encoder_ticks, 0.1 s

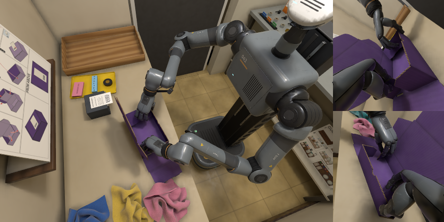R joints 40 47 -47 113 51 -71 18, 556 -84 60, -6 -11 -99, 72 68 -11, 47, tips 17 15 124, 26 76 124, 6 80 124, -17 93 121. L joints 16 28 -23 112 39 -57 -31, 602 102 50, 42 -4 -91, -45 86 -24, 0, tips 15 -41 122, 24 -53 125, 6 -54 124, -13 -55 122. Torso joints 608. Base. Camera 617 345 857, -17 -46 -87, -96 29 4
2498,2588,1515,3337,2627,1245,2251,47,17,15,124,26,76,124,6,80,124,-17,93,121,2228,2363,1787,3317,2497,1396,1695,0,15,-41,122,24,-53,125,6,-54,124,-13,-55,122,608,0,0,2048

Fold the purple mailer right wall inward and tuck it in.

2542,2564,1494,3297,2656,1179,2259,47,17,15,124,26,79,125,6,79,124,-16,83,122,2226,2361,1783,3304,2500,1401,1691,0,21,-67,109,22,-32,115,6,-46,120,-13,-48,119,607,0,0,2048
